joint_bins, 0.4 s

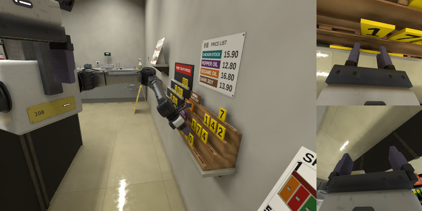R joints 141 41 -123 85 -54 97 -144, 518 -294 421, 0 0 -100, 0 -100 0, 94. L joints 95 46 -115 99 46 -71 101, 628 322 77, 57 35 -74, 53 -85 0, 45. Torso joints 253. Base. Camera 757 -416 454, -35 88 -31, 93 38 2

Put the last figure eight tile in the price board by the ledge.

128 128 128 129 128 127 128 255 132 128 127 130 131 127 127 96 129 128 128 128
